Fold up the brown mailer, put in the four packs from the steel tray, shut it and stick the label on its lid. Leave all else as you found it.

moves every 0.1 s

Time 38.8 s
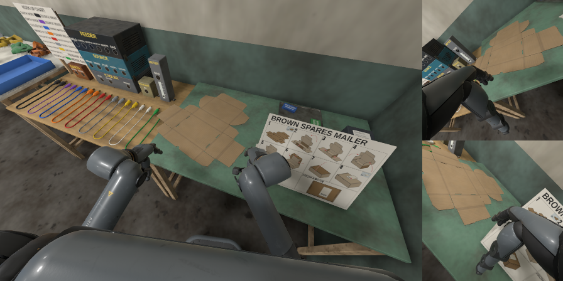C553 R537637320499600501511499599096t517487622i529606624m506607625r482607621e562623217 L441635320500600500489500401096t517513622i529394623m506393625r482393621e414612214

hold
B500500502
B500500507
B500500515
B500500524
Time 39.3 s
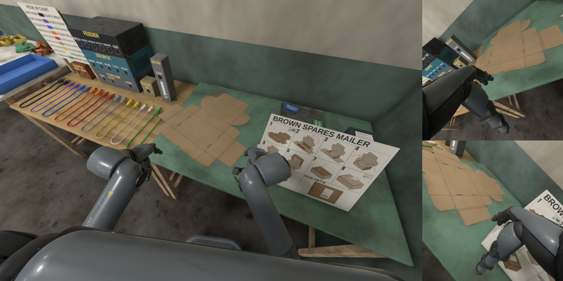C553 R537637320499600501511499599096t517487622i529606624m506607625r482607621e562623217 L441635320500600499489499401096t517513622i529394623m506393625r482393621e413612214

R499500500 B500500532
L499500499 B500500538
B500500544
B500500550
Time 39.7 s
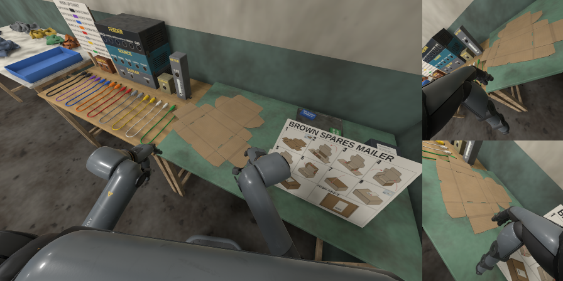C553 R537637320499600501511499599096t517487622i529606624m506607625r482607621e562623217 L441635320500600499489499401096t517513622i529394623m506393625r482393621e414612214

B500500556
L499500500 B500500561
R499500500 B500500567
B500500571
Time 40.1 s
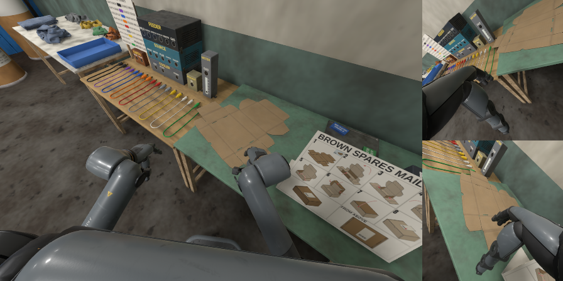C553 R537637320499600501511499599096t517487622i529606624m506607625r482607621e562623217 L440635320500600499489499401096t517513622i529394623m506393625r482393621e413612214

B500500575
Le504502499 B500500577
B500500580
B500500582
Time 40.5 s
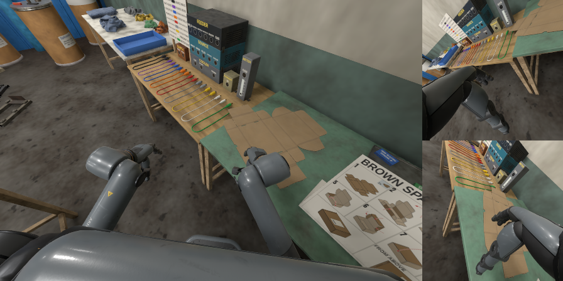C553 R537637320499600501511499599096t517487622i529606624m506607625r482607621e562623217 L440635320500600499489499401096t517513622i529394623m506393625r482393621e415612214

B500500584
B500500584
B500500584
B500500583
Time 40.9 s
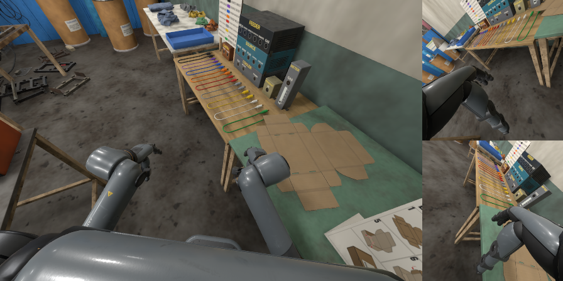C553 R537637320499600501511499599096t517487622i529606624m506607625r482607621e562623217 L440635320500600499489499401096t517513622i529394623m506393625r482393621e415612214

B500500581
B500500579
B500500576
B500500572
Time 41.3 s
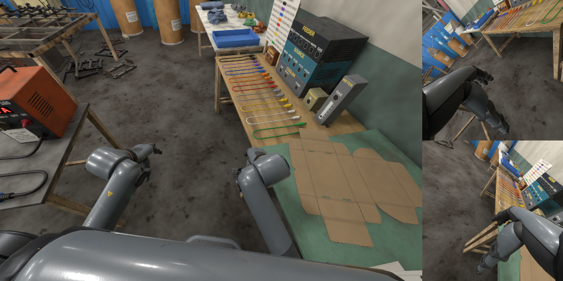C553 R537637320499600501511499599096t517487622i529606624m506607625r482607621e562623217 L440635320500600499489499401096t517513622i529394623m506393625r482393621e415612214

B500500568
B500500562
B500500557
B500500552
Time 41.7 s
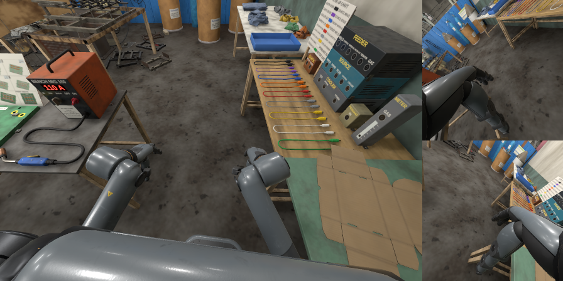C553 R537637320499600501511499599096t517487622i529606624m506607625r482607621e562623217 L440635320500600500489500401096t517513622i529394623m506393625r482393621e415612214

B500500545
L501500500 B500500539
R501500500 B500500531
B500500524
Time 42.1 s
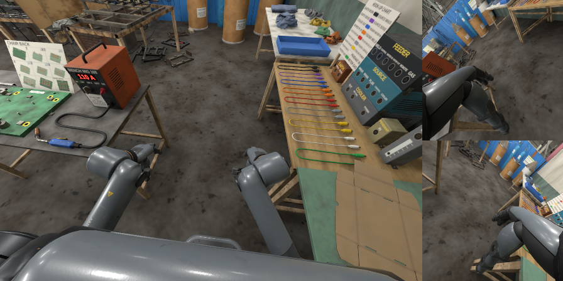C553 R537637320500600501511499599096t517487622i529606624m506607625r482607621e562623217 L441635320500600499489500401096t517513622i529394623m506393625r482393621e415612214

Le496499501 B500500517
R501500500 L501500501 B500500510
B502500503
B508500500
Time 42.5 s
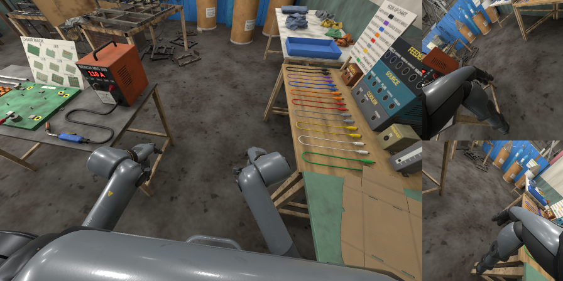C553 R537637320499600501511499599096t517487622i529606624m506607625r482607621e562623218 L441635320500600500489500401096t517513622i529394623m506393625r482393621e414612215

B518500499
B530500499
B540500499
B549500500
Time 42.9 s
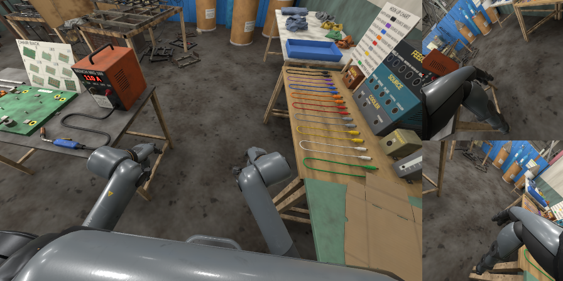C553 R537637321499600501511499599096t517487622i529606624m506607625r482607621e562623218 L441635320500600500489500401096t517513622i529394623m506393625r482393621e414612215

B556500500
R500500500 B561500500
B564500499
B566500499
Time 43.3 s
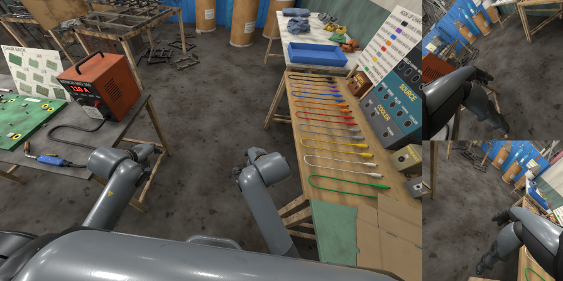C553 R537637320499600501511499599096t517487622i529606624m506607625r482607621e562623217 L441635320500600500489500401096t517513622i529394623m506393625r482393621e414612214

L500500500 B566500500
B564500500
B559500500
B553500500
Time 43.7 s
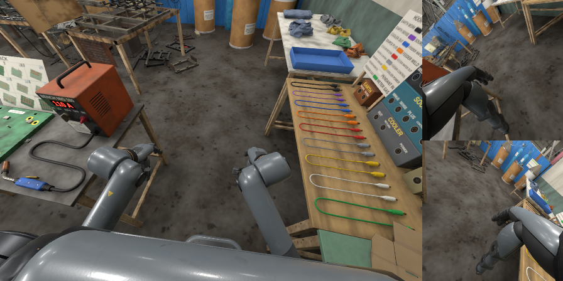C553 R537637320499600501511500599096t517487622i529606624m506607625r482607621e562623217 L441635320500600499489499401096t517513622i529394623m506393625r482393621e414612214

B546500500
B537500500
B527500500
B516500500
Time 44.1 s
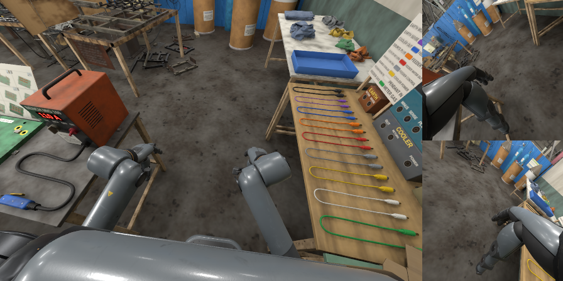C553 R537637320499600500511500599096t517487622i529606623m506607625r482607621e562623216 L441636320500600499489499401096t517513622i529394623m506393625r482393621e413612213

B506500499
B500500496
B499500490
B499500483
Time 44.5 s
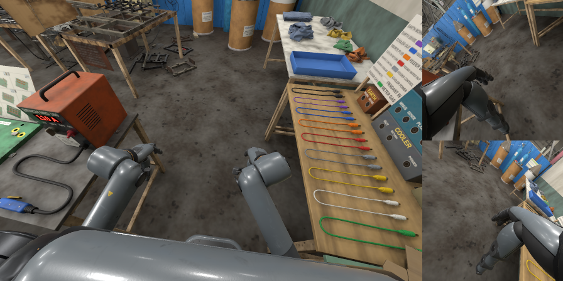C553 R537637320499600501511499599096t517487622i529606623m506607625r482607621e562623218 L441635320500600500489500401096t517513622i529394623m506393625r482393621e414612215

B500500476
L501500501 B500500470
R501500500 B500500464
B500500459
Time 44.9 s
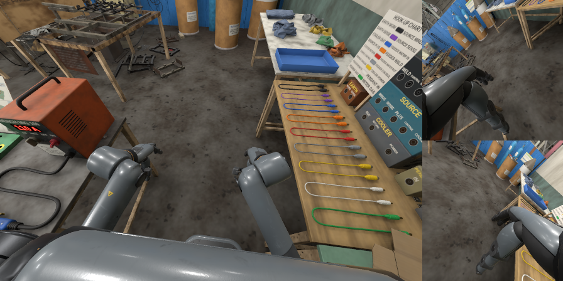C553 R537637320499600501511499599096t517487622i529606623m506607625r482607621e562623217 L441635320500600499489499401096t517513622i529394623m506393625r482393621e414612214

L501500500 B500500454
R501500500 B500500448
B500500443
B500500439
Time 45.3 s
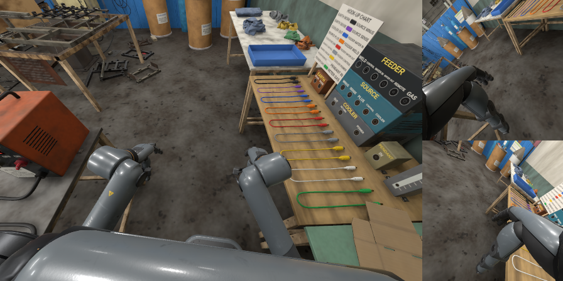C553 R538637320499600501511499599096t517487622i529606623m506607625r482607621e562623217 L441635320500600499489499401096t517513622i529394623m506393625r482393621e414612214

B500500435
B500500431
B500500427
B500500424
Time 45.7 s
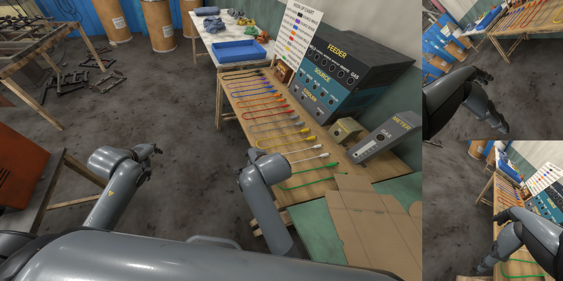C553 R538637320499600501511499599096t517487622i529606623m506607625r482607621e562623217 L441635320500600499489499401096t517513622i529394623m506393625r482393621e414612215

B500500421
L501499500 B500500419
B500500416
B500500415
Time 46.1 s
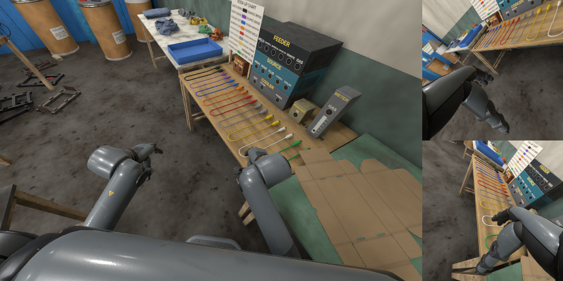C553 R538637320499600501511499599096t517487622i529606623m506607625r482607621e562623217 L441635320500600499489499401096t517513622i529394623m506393625r482393621e414612215

L500500500 B500500415
B500500414
B500500415
B500500415
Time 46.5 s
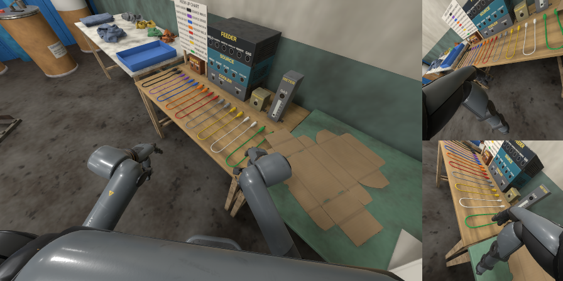C553 R537637320499600501511499599096t517487622i529606623m506607625r482607621e562623217 L441635320500600499489499401096t517513622i529394623m506393625r482393621e414612215

B500500416
B500500417
B500500420
B500500422
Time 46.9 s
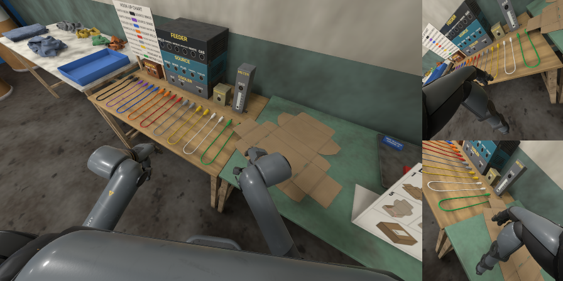C553 R537637320499600501511499599096t517487622i529606623m506607625r482607621e562623217 L441635320500600499489499401096t517513622i529394623m506393625r482393621e414612215

B500500425
B500500429
B500500433
B500500437
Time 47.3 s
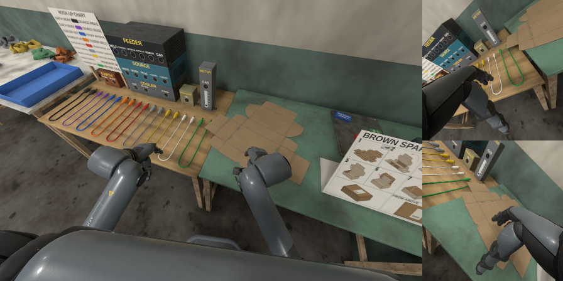C553 R537637320499600501511499599096t517487622i529606623m506607625r482607621e562623217 L441635320500600499489499401096t517513622i529394623m506393625r482393621e414612215

B500500441
B500500446
B500500452
L499500499 B500500457
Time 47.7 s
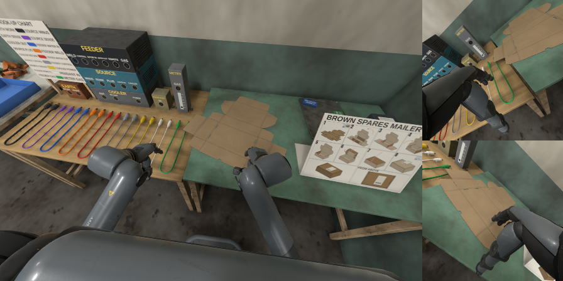C553 R537637320499600501511499599096t517487622i529606623m506607625r482607621e562623217 L441635320500600499489499401096t517513622i529394623m506393625r482393621e414612215

B500500462
B500500468
B500500475
R499500500 B500500481
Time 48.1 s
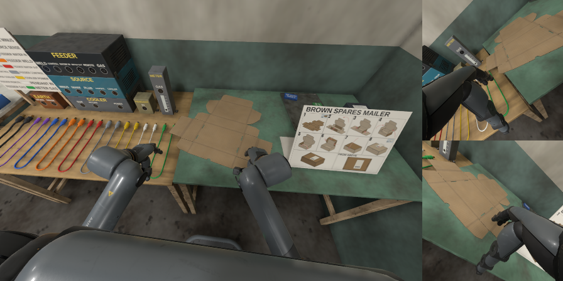C553 R537637320499600501511499599096t517487622i529606623m506607625r482607621e562623217 L441635320500600499489499401096t517513622i529394623m506393625r482393621e414612214

B500500487
L499500500 B500500493
hold
hold
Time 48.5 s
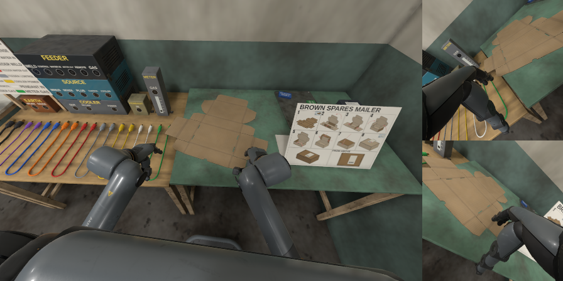C553 R537637320499600501511499599096t517487622i529606623m506607625r482607621e562623217 L441635320500600499489499401096t517513622i529394623m506393625r482393621e414612214

hold
Lt505497501i500498499m500499500
Lt534477502i501491496m500492499r500497499
Lt557447490i503475486m500481496r499488495
Lt553421469i504466476m500466486r498476488
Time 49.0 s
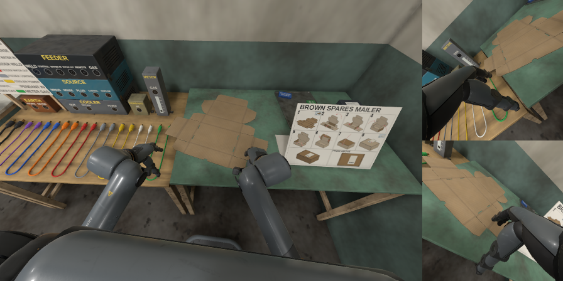C553 R537637320499600501511499599096t517487622i529606623m506607625r482607621e562623217 L441635320500600499489499401085t564479620i531378615m506379622r481385618e414612214

Lt516412454i503473478m500469484r497473484
Lt486434462i502486486m500480486r498477482
Lt478465480i501494493m500490491r499487488
Li500498497m500493493r499493493
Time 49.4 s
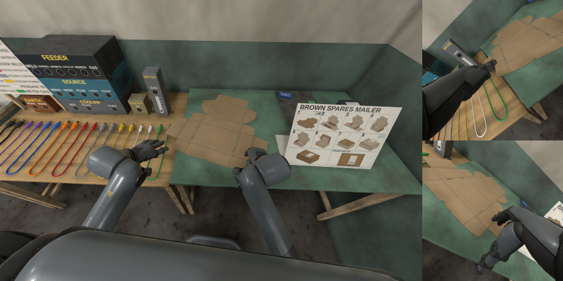C553 R537637320499600501511499599096t517487622i529606623m506607625r482607621e562623217 L441635320500600499489499401030t564400575i533357597m506351605r478358599e414612214

Lt492495498m500495495
Rt505503501i500503499 Li500499499
Rt534523502i501509496m500508499r500503499 Li500501500
Rt557553490i503524486m500520496r499512495 Li500501501
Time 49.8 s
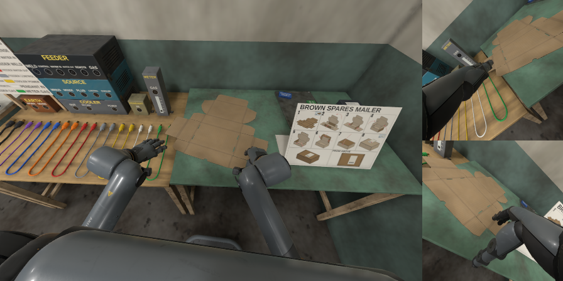C553 R537637320499600501511499599096t539499624i530612621m506612624r482609620e562623217 L441635320500600499489499401029t559397574i533357597m506347602r478356597e414612214

Rt553579469i504531477m500537484r498524488
Rt516588454i503528476m500535480r497527484
Rt486566462i502515485m500518487r498523482
Rt478535480m500509491r499513488
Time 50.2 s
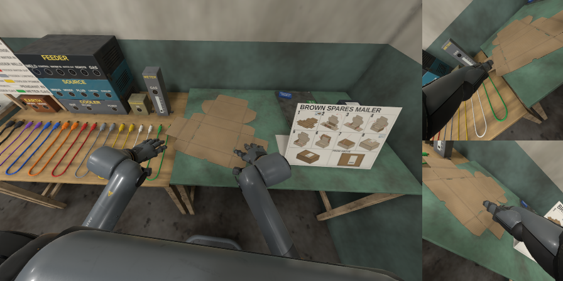C553 R537637320499600501511499599032t570595578i533640600m506648606r479639602e562623217 L441635320500600499489499401028t559397574i533357597m506347602r478356597e414612214

Rm500505495r499507493
Rt492505498m500504496
R503500505498501500500e503501509 L503501510500501500500
R506500515496502501500e509502525 L507504527500503500500
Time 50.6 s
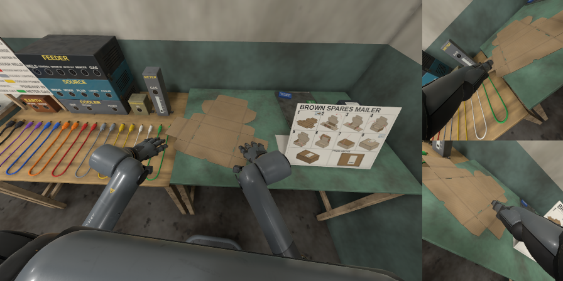C553 R538637322499600499512501599027t559603574i533640600m506653602r478644597e563623219 L442636324500600500488500401028t559397574i533357597m506347602r478356597e414613217

R510501527493504502500e516501541 L510508544501504500500
R513502536491505502500e520497552 L512510555501504500500
R515500540490506502500e520492556 L513509560501505500500
R516499540489506502500e511489555 L513509560501505500500
